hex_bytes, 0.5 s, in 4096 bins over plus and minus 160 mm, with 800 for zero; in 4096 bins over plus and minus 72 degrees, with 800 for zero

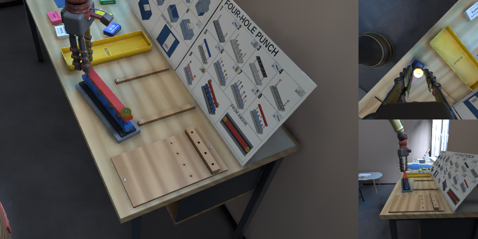R -211 762 866, 0 100 -1, 26 1 97, 36. Camera 869, 7 76 65, 100 -9 0

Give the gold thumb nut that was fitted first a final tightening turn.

800800800800800800DE5
